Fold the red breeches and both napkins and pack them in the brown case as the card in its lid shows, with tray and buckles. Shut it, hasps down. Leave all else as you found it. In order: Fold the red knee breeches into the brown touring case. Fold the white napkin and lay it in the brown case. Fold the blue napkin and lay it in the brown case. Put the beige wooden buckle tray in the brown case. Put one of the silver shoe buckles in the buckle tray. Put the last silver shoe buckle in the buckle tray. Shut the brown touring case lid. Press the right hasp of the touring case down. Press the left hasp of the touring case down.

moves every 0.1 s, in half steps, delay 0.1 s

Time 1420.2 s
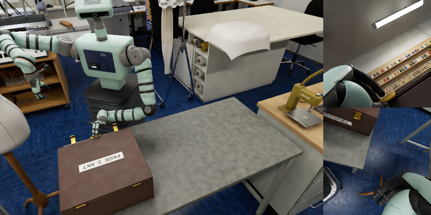C537 R336653490511579561486562423034t512516604i518563605m503563605e283593535 L407693444500535406486593534008t514469604i518447604m503450606e477684491

hold
Lt502495498
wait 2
L502496502500500500500
hold
Lm500508496
hold
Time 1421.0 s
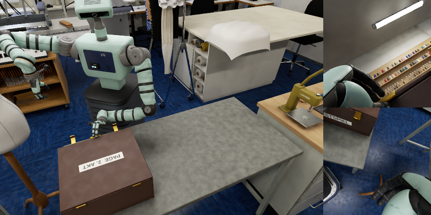C537 R336653490511579561486562423034t512516604i518563605m503563605e283593535 L407693444500534406486593534008t514469604i518447604m503450606e477684491

L502496502
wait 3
Lt501496499m501505498
Lt500499500m500501500
Lt500501500i500499500m500499500
Lt500501500i500498500m500498500
L502498502t500502499i500497500m500498499
Lt500503500i500497501m500497500
Lt500508500i500493501m500492500
Lt500513500i500487501m500487500
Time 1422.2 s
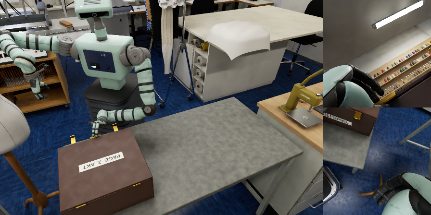C537 R336653490511579561486562423034t512516604i518563605m503563605e283593535 L407693444500534406486593534015t514473604i518444604m503447606e477684491

Lt499517500i500482500m500484499
Lt499514500i500487500
Li500494500
Li500500501
Li500502500
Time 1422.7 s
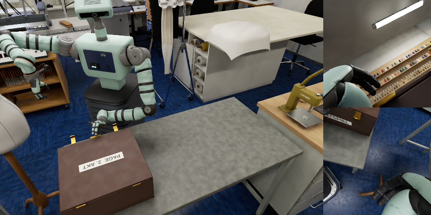C537 R336653490511579561486562423034t512516604i518563605m503563605e283593535 L407693444500534406486593534051t513491604i518426605m503430605e477684491

Li500503500
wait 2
L500498502
L497500508
L494498515
L483494520504502499500
L469488519509504497500
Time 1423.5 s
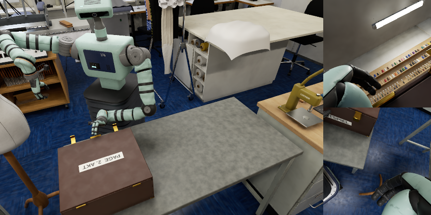C537 R336653490511579561486562423034t512516604i518563605m503563605e283593535 L406694446500534406486593534050t513492604i518429605m503430605e476685492

L452484511513504494500
L439484503515504492500
L438488496515504492500e446492482
L442490493513504492500e450488480
L449494488513504494500e456488483
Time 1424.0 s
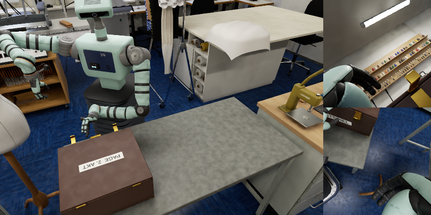C537 R336653490511579561486562423034t512516604i518563605m503563605e283593535 L392691447500545411492589545050t513492604i518429605m503430605e465685490

L454496485513506494500
L462500486511504496500
L472500488509504497500
L483498491507504497500
L493498495
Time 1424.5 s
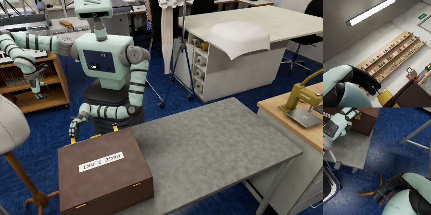C537 R336653490511579561486562423034t512516604i518563605m503563605e283593535 L380692443499555416499584555050t513492604i518429605m503430605e454682487

L498498500502500500500
hold
hold
hold
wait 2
L504502503
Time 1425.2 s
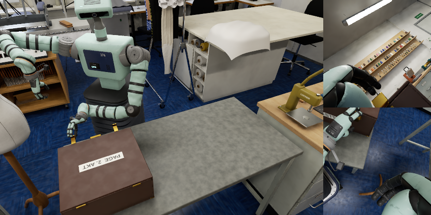C537 R336653490511579561486562423034t512516604i518563605m503563605e283593535 L378692443499556417500583556050t513492604i518429605m503430605e453681486

L508506503
L508506503
L505506505498500498500
L503508505
L504508503
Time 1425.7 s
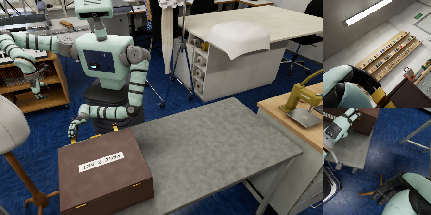C537 R336653490511579561486562423034t512516604i518563605m503563605e283593535 L379694443500556417501583556050t513492604i518429605m503430605e454682487

L502508502
L502508502
L502508502
L502510502
L502510502
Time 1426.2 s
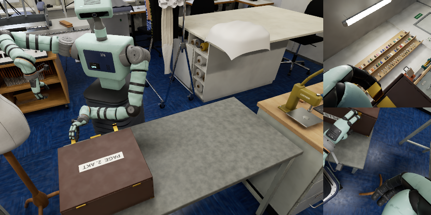C537 R336653490511579561486562423034t512516604i518563605m503563605e283593535 L379697444500556417500583556051t513492604i518428605m503430605e454683488

L502508502i500502500
L502508502
L504508501
L504508501
L504508499
